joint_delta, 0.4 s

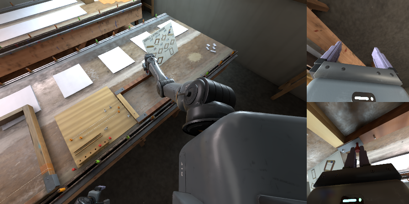R joints 20 34 62 44 1 -62 -7, 317 -846 860, 16 -30 -94, 88 47 0, 14. L joints 9 -2 -15 77 -7 -86 22, 463 128 783, 0 0 -100, 0 100 0, 94. Torso joints 537. Base. Head -83 60. Camera 168 -66 1654, 6 -49 -87, -99 -12 0

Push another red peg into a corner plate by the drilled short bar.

R509514497441498543501510 B500500500
